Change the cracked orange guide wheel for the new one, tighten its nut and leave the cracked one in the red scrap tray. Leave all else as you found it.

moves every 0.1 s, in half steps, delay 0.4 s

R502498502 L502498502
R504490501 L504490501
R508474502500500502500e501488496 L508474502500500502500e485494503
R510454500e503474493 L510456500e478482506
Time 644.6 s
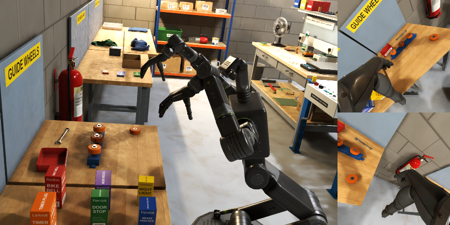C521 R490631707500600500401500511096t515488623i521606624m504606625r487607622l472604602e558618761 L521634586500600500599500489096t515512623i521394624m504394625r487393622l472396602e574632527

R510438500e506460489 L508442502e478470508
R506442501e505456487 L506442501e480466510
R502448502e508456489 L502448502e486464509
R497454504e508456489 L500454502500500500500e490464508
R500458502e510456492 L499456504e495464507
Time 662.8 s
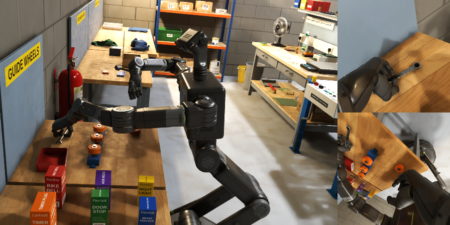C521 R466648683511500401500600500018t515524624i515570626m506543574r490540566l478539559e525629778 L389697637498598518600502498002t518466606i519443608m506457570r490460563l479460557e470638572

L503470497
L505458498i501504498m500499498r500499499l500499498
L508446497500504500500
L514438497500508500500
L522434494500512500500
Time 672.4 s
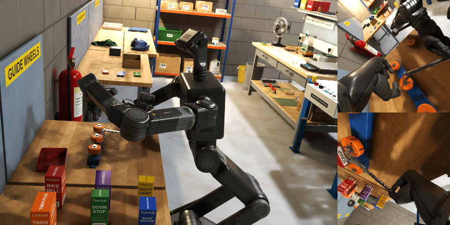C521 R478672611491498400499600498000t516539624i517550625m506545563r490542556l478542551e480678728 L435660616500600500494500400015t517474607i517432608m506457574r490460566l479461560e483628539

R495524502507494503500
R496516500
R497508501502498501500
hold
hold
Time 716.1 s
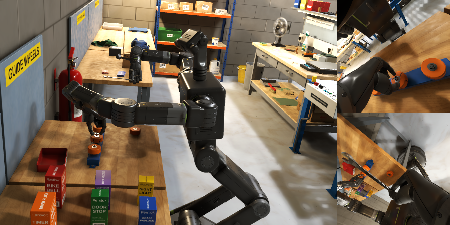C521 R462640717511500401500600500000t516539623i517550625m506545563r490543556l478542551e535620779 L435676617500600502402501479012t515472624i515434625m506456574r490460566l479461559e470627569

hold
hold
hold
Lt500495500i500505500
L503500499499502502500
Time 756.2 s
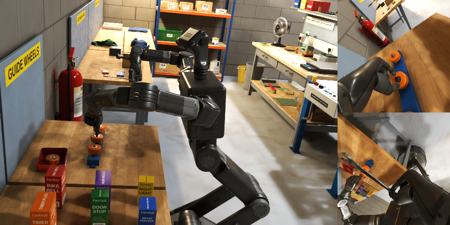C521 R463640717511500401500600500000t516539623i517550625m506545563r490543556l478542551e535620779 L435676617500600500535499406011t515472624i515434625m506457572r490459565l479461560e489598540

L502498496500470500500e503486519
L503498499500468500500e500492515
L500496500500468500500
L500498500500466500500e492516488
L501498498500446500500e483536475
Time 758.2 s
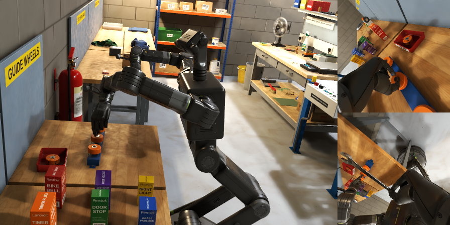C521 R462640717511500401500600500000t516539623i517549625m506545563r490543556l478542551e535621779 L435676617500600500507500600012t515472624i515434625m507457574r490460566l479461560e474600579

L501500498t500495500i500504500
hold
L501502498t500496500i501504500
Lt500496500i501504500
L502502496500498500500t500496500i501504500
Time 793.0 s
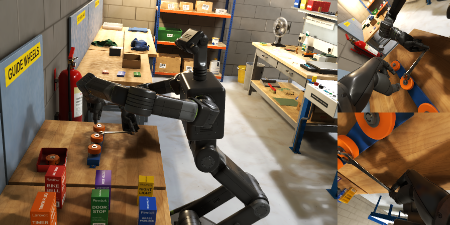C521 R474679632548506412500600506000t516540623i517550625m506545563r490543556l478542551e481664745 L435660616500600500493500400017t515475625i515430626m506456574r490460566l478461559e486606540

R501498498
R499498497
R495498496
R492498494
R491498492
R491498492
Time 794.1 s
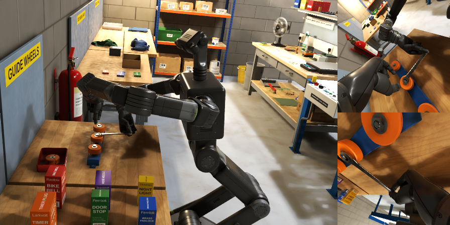C521 R471680630548505412500600506000t516540623i517550625m506545563r490543556l478542551e479664742 L435660616500600500493500400017t515475625i515430626m506456574r490460566l478461559e486606540

hold
R501498498
R502498495500502500500
R505498489500508500500e497496501
R507498484499514502500
R510498476499520502500
R511498470500524500500
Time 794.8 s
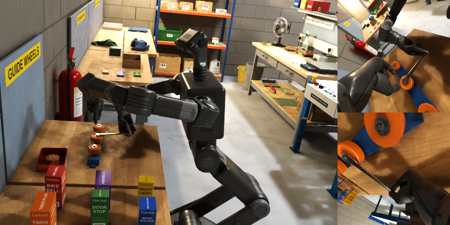C521 R471680629548505412500600506000t516540623i517550625m506545563r490543556l478542551e479665741 L435660616500600500493500400017t515475625i515430626m506456574r490460566l478461559e486606540

R511498465500526500500
R509498465500528500500
R509498465499528502500
R508496462499528502500
R506496461500528500500
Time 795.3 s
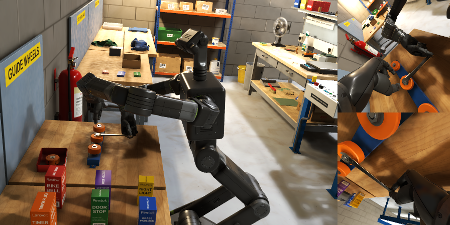C521 R472680624535505406501600506000t515540623i517550625m506545563r490543556l478542551e479665741 L435660616500600500493500400017t515475625i515430626m506456574r490460566l478461559e486606540

R504498460500530500500
R502498461500528500500
R501498463500528500500
R500498470500522500500
R499498478500516500500
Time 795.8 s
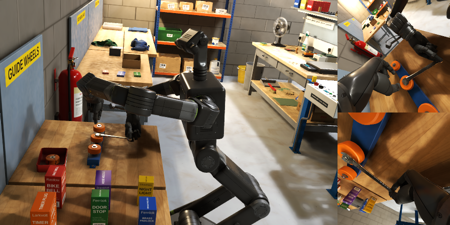C521 R473680615512505401502600506000t515540623i517550625m506545563r490543556l478542551e477667737 L435660616500600500493500400017t515475625i515430626m506456574r490460566l478461559e486606540

R499498487
hold
hold
hold
Lt500502500i500499500
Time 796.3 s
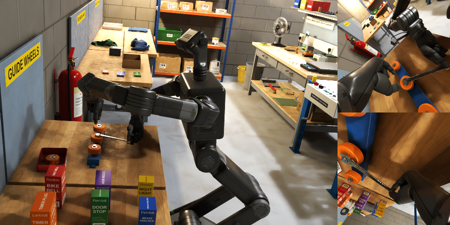C521 R472680609493505400504600505000t515540623i517550625m506545563r490543556l478542551e476673729 L435660617500600500493500400017t515475625i515430626m506456574r490460566l478461559e486606540

Lt500509501i499490501
Lt499522501i499479501
Lt500530500i500470499
Lt501526498i501476498
Lt501518497i501484497
hold
Rt503529485i506472484
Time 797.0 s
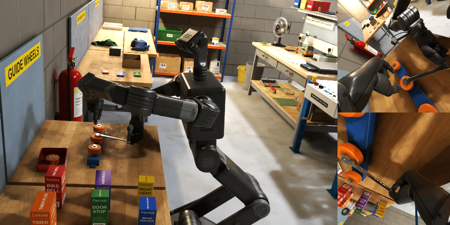C521 R472680609493505400504600505000t515540623i517550625m506545563r490543556l478542551e476673728 L435660617500600500493500400030t515484626i515421627m506456574r490460566l478461559e486606540

Rt503528485i506471484
R500496491 Lt500494501i500505501
R499496493499496502500 Lt500489502i500511502
R499498497499492502500t503529486 Lt500486501i500512501
R500498504501488503500 Lt500488498i500513496
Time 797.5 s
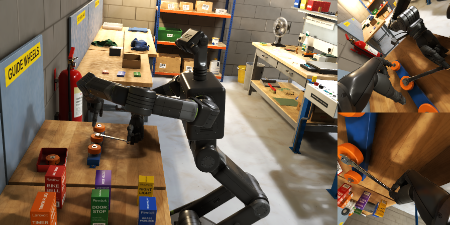C521 R472680609493505400504600505000t515540623i517550625m506545563r490543556l478542551e476673728 L435660617500600500493500400072t515512623i515394624m506456574r490460566l478461559e486606540

R501498512501486503500 Lt500490493i500512490
R501498513500486500500 Lt499490486i500513483
R501498513500490500500e498482519 Lt500490484i501511486
R502498510500494500500 Lt500490488i501510492
Lt501488494i501509498
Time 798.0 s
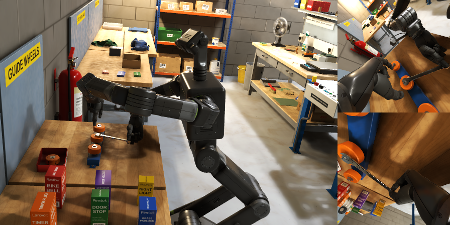C521 R472680610498505400502600505000t516540623i517550625m506545563r490543556l478542551e476672730 L435660616500600500493500400048t516496624i515411623m506456574r490460566l478461559e486606540

R505500502 Lt500495498i500503499
R510498502 Li500502500
R516496503 Lt500499500i500501500
R519494502 L507498503t501498500i500502500
R519488502 L515498506501498498500t501497500
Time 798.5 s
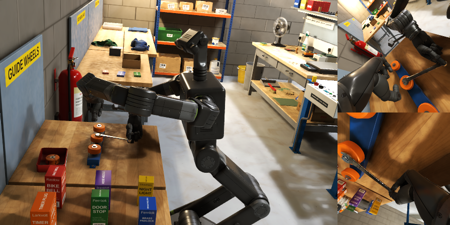C521 R473680612504505400503600505000t516540623i517550625m506545563r490543556l478542551e476669733 L435660616500600500493500400023t516480607i517429608m506456574r490460566l478461559e486606540

R518480504499496502500 L526500511501492494500t501496499i501504499
R513472510499494502500 L538502517500488489500t501491497i502509497m500500497r500500497l501499498e509488495
R508472521502488501500 L551504522501484487500t500500499i500501500m500501500r500500501l501500500e512484492
R500476535502480501500 L562502527502482486500t500502501i499497501r500500501e516482489
R493480547500470500500 L564504528503480484500m500500502e516484488
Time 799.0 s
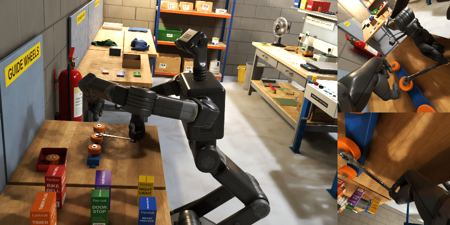C521 R476679613504505400503600505000t516540623i517550625m506545563r490543556l478542551e476669733 L436660617501600500494500400019t517477607i517430607m506456574r490460566l478461559e487606540

R488488556500464500500 L559510526502480486500l500500501
R488490558500464500500 L548520521503478488500
R489492554500464500500 L534530513501478492500
R491492544500470500500 L521536507502478496500
R494492533500478500500 L510540502501480498500
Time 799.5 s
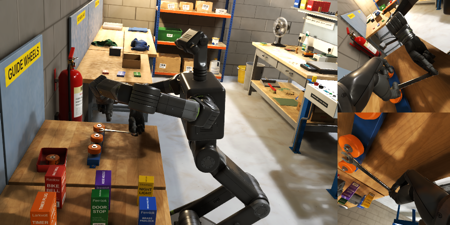C521 R477673620520506402502600506000t516540623i517550625m506545563r490543556l478542551e476663739 L450661623512599503508502400017t517476606i517431607m506457574r490460566l479461559e490602538

R498496519499486502500 L504536500500482500500
L503526499500486500500
R502498501 L500514500
hold
hold
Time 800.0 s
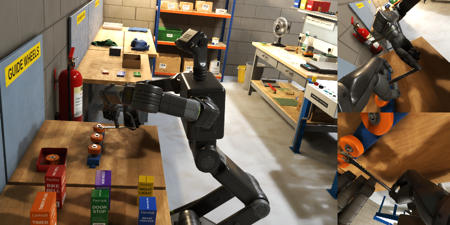C521 R475672632543506410501600507000t516540623i517550625m506545563r490543556l478542551e479659746 L456670626516598506526502403018t517476607i517431608m506456574r490460566l479461560e492601536

L503498499
hold
Lt500497500i500503500
L502500501t501495500i501505500e497496507
L501502503500502500500
L500504504500504500500i500505500
L501504503500504500500i500505500
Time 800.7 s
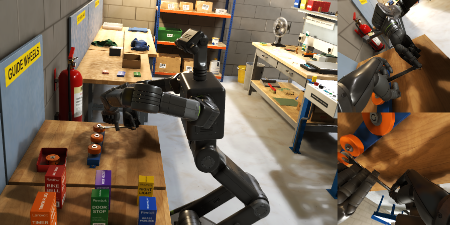C521 R475672632545506411500600506000t516540623i517550625m506545563r490543556l478542551e479659746 L456673625516598507531502405018t517476607i517431608m506456574r490460566l479461560e492601536

Lt500498499
L502500501t500498500i501505500
R503498499500500500500 Lt500497500i501505500
Lt500496500i501505500
Li500505500
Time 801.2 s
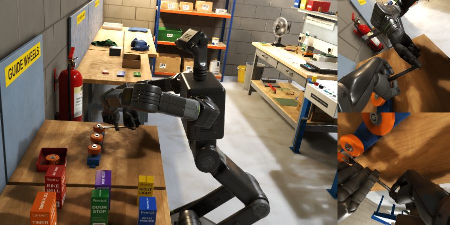C521 R475672632545506411500600506000t516540623i517550625m506545563r490543556l478542551e479659746 L455674626516598507529502404009t518471607i518437608m507456574r490460566l479461560e491601537

Lt500500499i500501499
Lt500498498i500503498m500500498r500500498l500500498
Li501503497m500500497r500500497
Lt500496499i501504498m500500497l501500497
R502496501t501515494i503484493 Lm500500497r500500497
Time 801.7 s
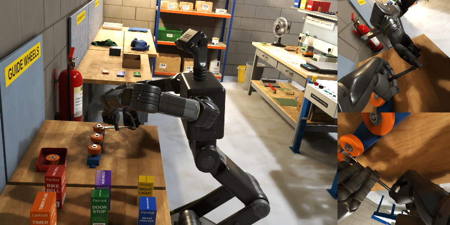C521 R475672632545506411500600506000t516540623i517550625m506545563r490543556l478542551e479659746 L455674626516598507529502404003t518467607i519443608m507456574r490460566l479461560e491602537

Rt500499500i500499500 L503496499m500500497r500500497l501499497
Ri500501500 Lm500500497
Rt500499500i500501500 Lm500500497r500500497l500500498
Rt500499499i500501499 Lm500500497l500500498
Rt500498499i500502499
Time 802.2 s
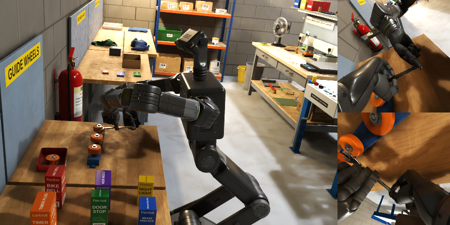C521 R475672632545506411500600506000t516540623i517550625m506545563r490543556l478542551e479659746 L455674626516598507529502404002t518467606i519443608m507456571r490460563l479461557e491602537

Rt500491500i499512499m500500503r500498503l500498503 Lm500500497r499499498
Rt499483501i498520499m500500505r500497504l500499503
R501496503t499487501i498516500m500497506r500498506l501498506 Ll500499499
R496496509t499494501i499508501m500499506l501500504
R491494520t500501500i500500501m500501504l500500503 L502496501m500499500r500499499l500499499
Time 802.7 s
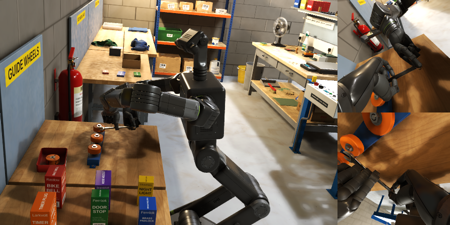C521 R475672632545506411500600506000t516536623i517553625m506545563r490543556l478542551e479659746 L456674626516598507529502404002t518467607i519443608m507456566r491460559l479460553e491602537

R486494531m500500502r500500502l500500502 L502492501
R483490543500502500500m500500502r500500502 L497486503500498500500
R481484553500504500500m500500502r500500502 L485482504500492500500
R484476567498508499500m500500502r500500502l500500501 L463484505500482500500
R487466579498512499500m500500502r500500502 L437490509499470502500e487480529
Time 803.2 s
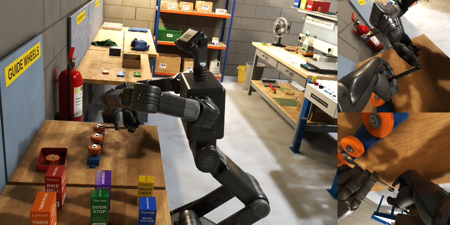C521 R474671634545506411500600506019t515523624i515571625m507543571r490541562l478540557e480658747 L456674626516598507529502404002t517467607i519444608m507456564r490459558l478459552e491602537

R493458591497518501500 L417494514499460502500e481474544
R497450597496522500500l501499501 L406498515500454500500e478468556
R500446600496524500500 L401500516500450500500e473482556
R499444602495524502500 L400500515499448502500
R498446600495524502500 L398500514501448503500
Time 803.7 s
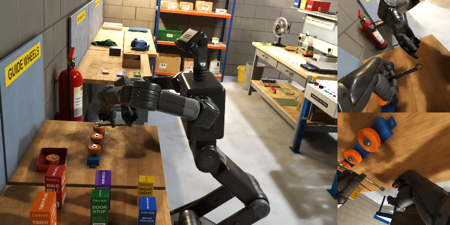C521 R469667648540505408501600506017t515524624i515570625m507543573r490540565l478540558e489654758 L449671627515598508539502408002t517467607i519444608m507455564r490458557l478459552e490599539

R499450591496522500500 L398500514501448503500e470496568
R498460574497518501500 L400502515499450502500e469514561
R499470552497512501500 L397502516500448500500e466526562
R500480530498508499500 L397502516500450500500e464534567
L402504514501450503500e466542562
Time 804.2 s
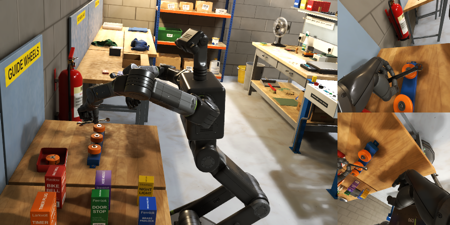C521 R467654673521502402500600502017t515524624i515570625m507543574r490540566l479539559e513638775 L424671631511598513573501431002t517467607i519444608m507455564r490458557l478459552e483594554

R501496503500500500500e502500501 L418514512499456502500e470548559
Re500498500 L440526508499462502500e476546549
L463536505499470502500e482542536
L485550500499478502500e487540520
L498560499501484503500e490540509
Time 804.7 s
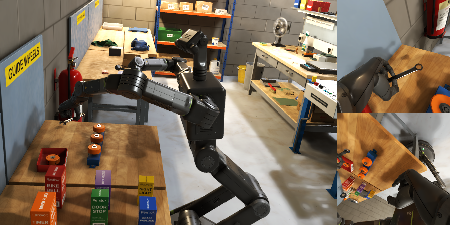C521 R466648685510500401501600500017t515524624i515570625m507543574r490540566l479539559e525628778 L399673635505598517594501467003t517467607i519444608m507455564r490458557l478459552e475601568

R503498497 L502560496502486501500e490538507
L503558497500486500500e491544505
L503554499500488500500e491548505
L503544499499490502500e496542500
L503534499e496536500
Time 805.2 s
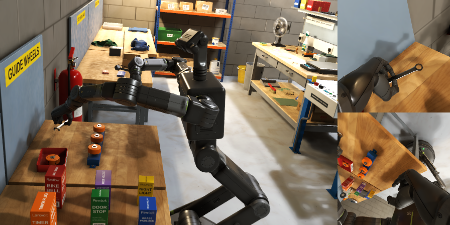C521 R466648685511500401500600500017t515524624i515570625m507543574r490540566l479539559e525628778 L389683637500599517599502490003t517467607i519444608m507455564r490458557l478459552e471611576

L501520498e498528499
L501512498e498522499
Le498514499
hold
hold
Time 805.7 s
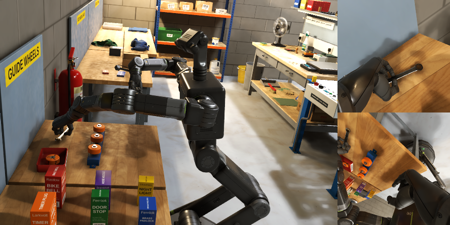C521 R466648685511500401500600500017t515524624i515570625m507543574r490540566l479539559e525628778 L390695637498599517600502499002t518467607i519444608m507455564r490458557l478459552e469621576

L503500497
hold
hold
hold
hold
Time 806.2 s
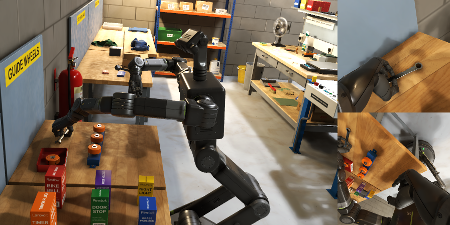C521 R466648685511500401500600500017t515524624i515570625m507543574r490540566l479539559e525628778 L389697637498599517600502499002t518466606i519443608m507455564r490458557l478459552e469624575

R502498496
hold
R502496496
hold
hold
hold
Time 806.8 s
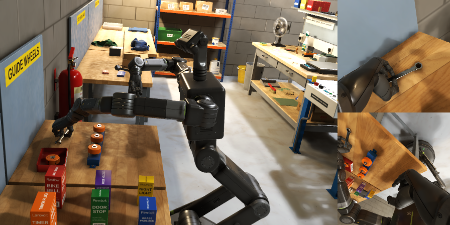C521 R466648685511500401500600500017t515524624i515570625m507543574r490540566l479539559e525628778 L390697637498599517600502499002t518466606i519443608m507455564r490458557l478459552e469624575

L501500498t500499500i500503499
Lt500500501i500501500
Lt500501500i500499500
Lt500502500i500498500
L503502499t500503501i500497500
L503498499t500504501i500496500
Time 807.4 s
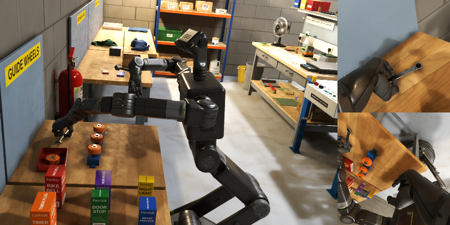C521 R466648685511500401500600500017t515524624i515570625m507543574r490540566l479539559e525628778 L390697637498599517600502499003t518466606i519443609m507455564r490458557l478459552e469624575

L503492499t500508501i499489500m500501504r500500502l500501502
L503484499t499509501i498491499m500500506r500500504l500501504
L501468498i499494499m500500506r500501504l500501503
L501454498t499500499i499499499m500500505r500500502l501502503
L503438499t500498499m500501504r500500502l501501503
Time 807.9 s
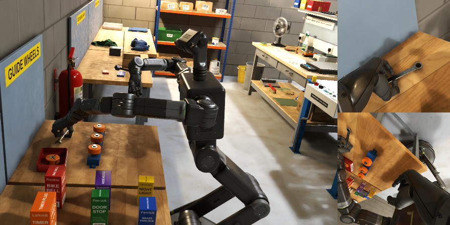C521 R466648684511500401500600500017t515524624i515570625m507543574r490540566l479539559e525629778 L390698637498599517600502499007t518469607i519439609m507455564r490458557l478459552e469625575

L504426502r500500502l501501503
L503414499e508452497
L501410498r500500502
L502412496r500500502l500500501
L503422499
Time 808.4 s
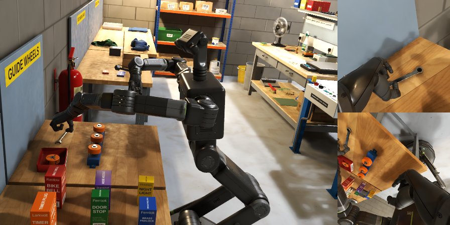C521 R466648684511500401500600500017t515524624i515570625m507543574r490540566l479539559e525628778 L390688637498599517600502499016t517475607i517431607m507456573r490459562l479461557e469621574

L503440499
L503458499r500501501
hold
hold
L503496499
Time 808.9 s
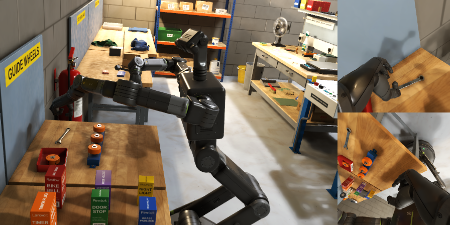C521 R466648685511500401500600500017t515524624i515570625m507543574r490540566l479539559e525628778 L390668637498599517600502499016t517474606i517431607m507457574r490459565l479462559e471611573

hold
hold
hold
hold
hold
hold
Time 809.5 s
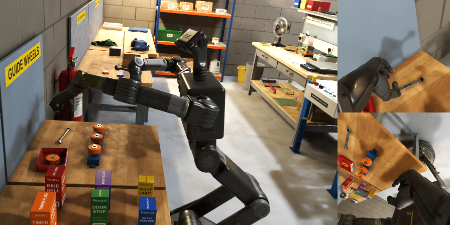C521 R466648685511500401500600500017t515524624i515570625m507543574r490540566l479539559e525628778 L390664637498599517600502499016t517474606i517431607m507457574r490460566l479462559e472609572

hold
hold
hold
hold
L501498498
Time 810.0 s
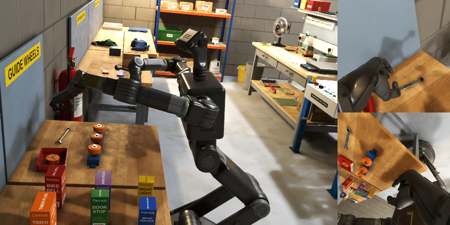C521 R466648685511500401500600500017t515524624i515570625m507543574r490540566l479539559e525628778 L390664637498599517600502499016t517474606i517431607m507457574r490460566l479462559e472608572

hold
hold
hold
hold
hold
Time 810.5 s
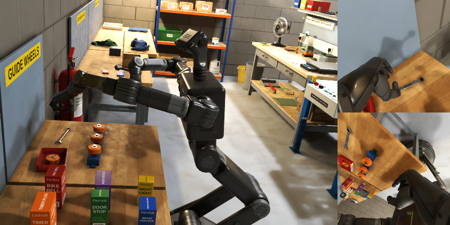C521 R466648685511500401500600500017t515524624i515570625m507543574r490540566l479539559e525628778 L390664637498599517600502499016t517474606i517431607m507457574r490460566l479462559e472609572

done
